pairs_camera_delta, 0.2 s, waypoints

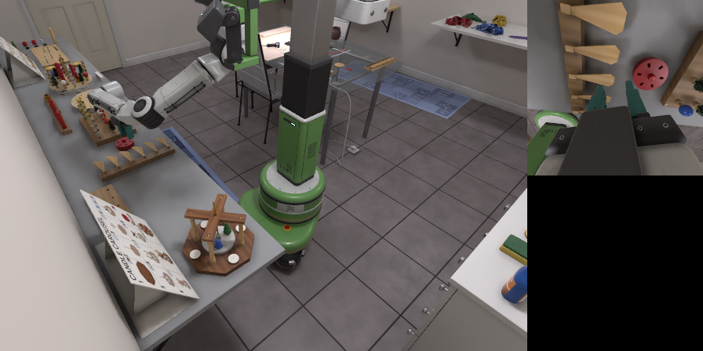R -652 -195 1501, 0 75 66, -86 -33 38, 38. Base. Camera 1718, 1 -75 -66

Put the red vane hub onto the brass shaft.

position x=-55 y=-32 z=+59 rotation rx=+0.1 ry=+2.7 rz=+3.2 | base forward=+0 left=+0 turn_left=+0.0
